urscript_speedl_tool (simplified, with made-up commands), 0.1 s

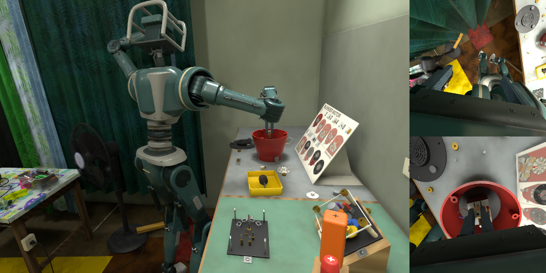R 320 396 1248, 0 100 0, 98 0 -21, 14. L -224 18 1496, 0 100 0, 69 0 -72, 110. Base. Camera 541, -2 30 95, 100 8 0

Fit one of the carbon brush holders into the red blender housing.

right: speedl(in_tool([0.003, 0.004, 0.020, 0.00, 0.00, 0.00]), a=5)
right: rq_move(230)
left: speedl(in_tool([0.000, 0.000, 0.000, 0.00, 0.00, 0.00]), a=5)
left: rq_move(0)
set_base([0.000, 0.000, 0.00])
